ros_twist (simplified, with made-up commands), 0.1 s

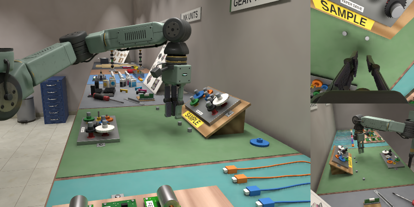R 706 95 892, -2 -1 -100, 34 -94 1, 24. Base. Camera 484 -638 1102, 21 95 -23, 98 -21 0

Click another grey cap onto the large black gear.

twist: {linear: {x: 0.163, y: 0.003, z: -0.049}, angular: {x: 0.00, y: 0.00, z: 0.00}}
gripper: {position: 0.024}
cmd_vel: {linear: {x: 0.000, y: 0.000}, angular: {z: 0.00}}
